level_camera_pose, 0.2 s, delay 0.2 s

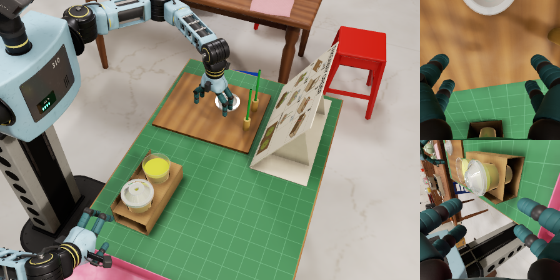R -247 947 501, 30 57 76, -20 82 -54, 59, tips 19 -38 120, 19 38 120, -19 38 120, -19 -38 120. L 33 1024 1020, 0 100 -1, 85 0 -53, 96, tips 19 56 131, 19 -57 131, -19 -56 131, -19 56 131. Base. Camera 1125, 2 77 64, 100 -2 0
R438737375530557576480582446059t500500500i500500500m500500500r500500500 L508756505500600499585500447096t500500500i500500500m500500500r500500500 B500500500

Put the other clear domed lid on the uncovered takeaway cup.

Ri500500501m500500501 L521762528500600500583500444097m500499500
